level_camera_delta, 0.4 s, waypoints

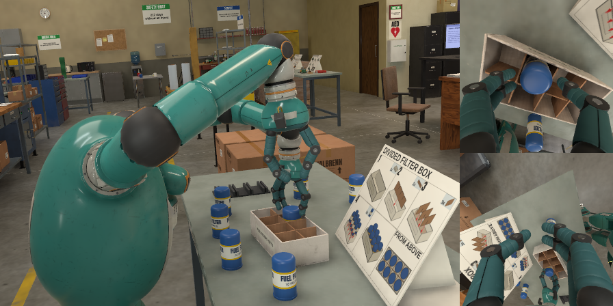R 109 256 893, 12 99 -4, -98 13 17, 17, tips 0 -18 145, 12 16 146, -12 16 146. L 146 474 1289, 0 100 -1, 59 0 -81, 67, tips 0 43 145, 12 -41 147, -12 -41 146. Base. Camera 576, -2 23 97, 100 7 0

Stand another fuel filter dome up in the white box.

R500500500500500500501t500500500i500501500 L505429520500500500504t500502500i500498500m500498500 B500500500
